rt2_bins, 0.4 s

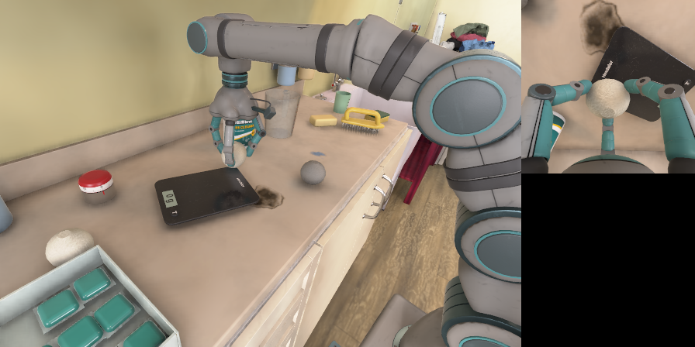R 614 39 107, -1 0 -100, 34 94 -1, 60, tips 0 -40 177, 35 20 177, -34 19 177. Camera 140 429 446, 58 -61 -55, -69 -72 7

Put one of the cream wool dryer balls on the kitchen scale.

0 143 151 100 128 128 128 192 128 128 128 129 127 128 127 127 129
